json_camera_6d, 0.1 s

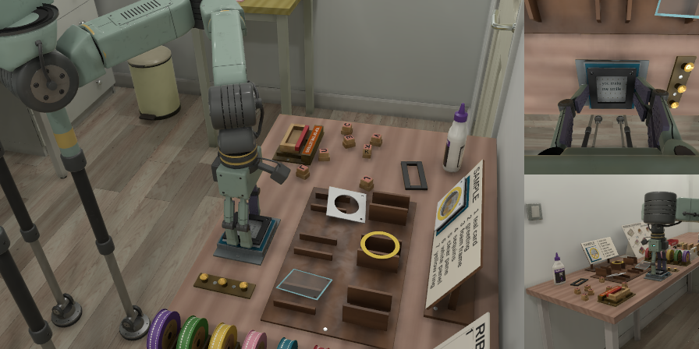R -28 88 980, 7 79 61, -31 60 -74, 72. Base. Camera 1391, -7 -79 -61
{"arm": {"position": [-0.028, 0.088, 0.980], "rotation": [0.947, 0.135, -0.290, -0.312, 0.596, -0.740], "gripper": 0.072}, "base": [0.000, 0.000, 0.000]}

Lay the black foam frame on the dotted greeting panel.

{"arm": {"position": [-0.027, 0.092, 0.983], "rotation": [0.947, 0.135, -0.290, -0.312, 0.596, -0.740], "gripper": 0.071}, "base": [0.000, 0.000, 0.000]}
